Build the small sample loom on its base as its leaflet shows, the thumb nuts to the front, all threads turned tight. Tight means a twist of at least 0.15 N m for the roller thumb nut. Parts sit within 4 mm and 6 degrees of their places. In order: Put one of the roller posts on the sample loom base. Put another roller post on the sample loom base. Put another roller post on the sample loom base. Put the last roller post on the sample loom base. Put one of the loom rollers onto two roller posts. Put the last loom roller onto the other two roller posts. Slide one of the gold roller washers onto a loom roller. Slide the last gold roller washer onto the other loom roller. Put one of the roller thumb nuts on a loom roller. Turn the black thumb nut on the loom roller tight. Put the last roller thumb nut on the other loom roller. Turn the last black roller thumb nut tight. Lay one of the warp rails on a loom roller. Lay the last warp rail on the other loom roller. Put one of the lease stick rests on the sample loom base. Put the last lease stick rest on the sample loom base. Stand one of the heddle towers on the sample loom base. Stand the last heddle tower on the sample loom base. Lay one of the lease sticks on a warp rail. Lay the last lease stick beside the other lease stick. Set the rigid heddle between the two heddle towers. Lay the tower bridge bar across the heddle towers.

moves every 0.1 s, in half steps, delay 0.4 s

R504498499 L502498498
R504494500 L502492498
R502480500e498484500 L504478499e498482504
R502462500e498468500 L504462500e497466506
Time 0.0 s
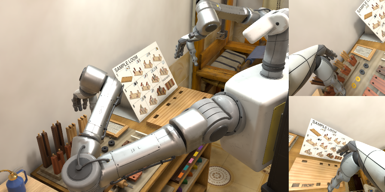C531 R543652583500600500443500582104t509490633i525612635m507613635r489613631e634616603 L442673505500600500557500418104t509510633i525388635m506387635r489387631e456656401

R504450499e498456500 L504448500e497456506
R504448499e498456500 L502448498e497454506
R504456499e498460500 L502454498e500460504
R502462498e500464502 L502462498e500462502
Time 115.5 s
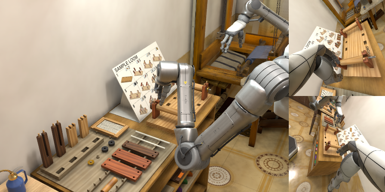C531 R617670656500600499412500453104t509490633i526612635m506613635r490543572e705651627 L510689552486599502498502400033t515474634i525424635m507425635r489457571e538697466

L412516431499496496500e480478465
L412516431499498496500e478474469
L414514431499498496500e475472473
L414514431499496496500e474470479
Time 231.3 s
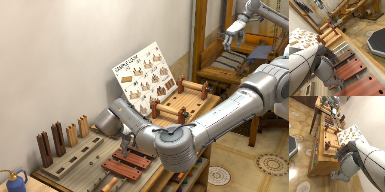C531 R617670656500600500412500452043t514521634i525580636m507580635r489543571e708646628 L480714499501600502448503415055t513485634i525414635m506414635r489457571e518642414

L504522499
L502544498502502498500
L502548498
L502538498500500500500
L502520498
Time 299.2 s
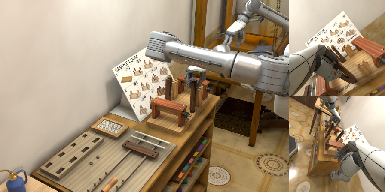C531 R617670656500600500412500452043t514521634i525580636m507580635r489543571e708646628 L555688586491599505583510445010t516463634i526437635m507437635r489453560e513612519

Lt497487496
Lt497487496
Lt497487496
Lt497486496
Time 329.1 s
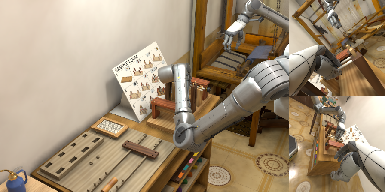C531 R617670656500600500412500452043t514521634i525580636m507580635r489543571e708646628 L549700608521591535453541422006t517461635i526439636m507439635r489453560e540695492

L500410498m500497500
L500406498m500499500r500502504
L498420498r500503507
L500446498r500503507
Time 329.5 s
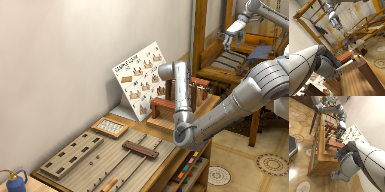C531 R617670656500600500412500452043t514521634i525580636m507580635r489543571e708646628 L549695608521591535453541422008t517461635i526438636m507437635r489453560e539694493

L500474498r500501506
Lr500500504
Lr500500503
hold
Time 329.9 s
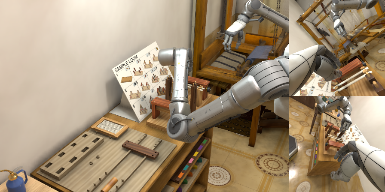C531 R617670656500600500412500452043t514521634i525580636m507580635r489543571e708646628 L549677608520591535453541422013t516464634i526435636m507435635r489456565e533688498

L487498488498500500500t500503500i500498499m500497500
L465498471496500501500t499506500i500494499m500493500e486492486
L443498453493500505500t499509500i500491500m500490500e475486471
L427498437489500507500t498511499i500489500m500489500e465478459
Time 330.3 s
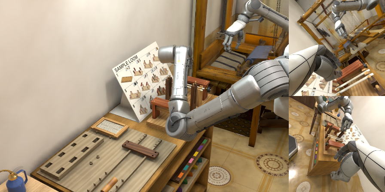C531 R617670656500600500412500452043t514521634i525580636m507580635r489543571e708646628 L549676608521591535453541422013t516464634i526435636m507435635r489456571e532686499

L416498429489500507500t498511499i500489500m500489500
L412498429487500506500t498511500i500489500m500489500
L412498431487500506500t498511500i500489500m500489500
L414498431487502506500t498511500i500489500m500489500
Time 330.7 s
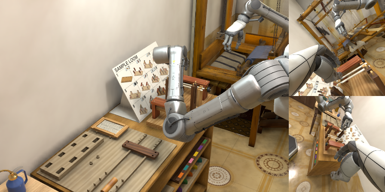C531 R617670656500600500412500452043t514521634i525580636m507580635r489543571e708646628 L538676599518594531452535420030t515472634i526426635m507426635r489456571e527684492

L416498431487502506500t498511500i500488500m500489500
L414496429487500506500t498512500i500488500m500489500e472468464
L414496429489500507500t498512500i500489500m500489500
L416498431487500506500t498511500i500489500m500489500
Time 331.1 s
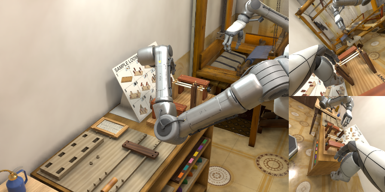C531 R617670656500600500412500452043t514521634i525580636m507580635r489543571e708646628 L519676584513596523450526418057t513486634i526412635m507412635r489456571e519677481

L414498431487500508500t498511500i499489500m500489500
L414498431487500508500t498510499i499491500m500489500
L410498444489500507500i500494499
L401498468491500505500
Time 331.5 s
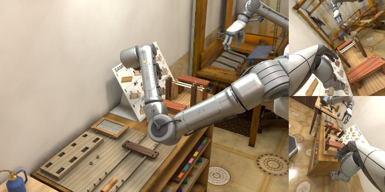C531 R617670656500600500412500452043t514521634i525580636m507580635r489543571e708646628 L501676569509599515449517416086t510500634i526398636m507398635r489456571e513670472

L405516484491500505500
L420548492493500505500
L441578491493500505500
L459594487495500505500
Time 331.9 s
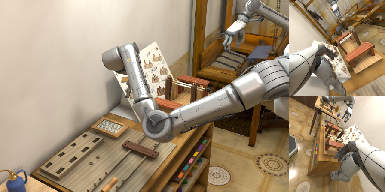C531 R617670656500600500412500452043t514521634i525580636m507580635r489543571e708646628 L481676558505600507448509415104t509510633i526388635m507388635r489456571e508661469

L472602482495500505500
L474606481
L478596485498500504500
L483578488497500506500
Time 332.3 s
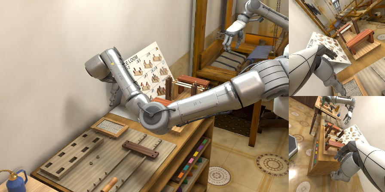C531 R617670656500600500412500452043t514521634i525580636m507580635r489543571e708646628 L466690555503600503448504415104t509510633i526387635m507387635r489456571e508660474

L491550493
L499522496
hold
hold
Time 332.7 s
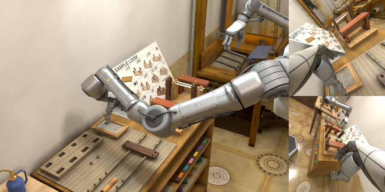C531 R617670656500600500412500452043t514521634i525580636m507580635r489543571e708646628 L461710552501600501447501415104t509510633i526387635m507387635r489456571e510664476

hold
hold
hold
L504496500
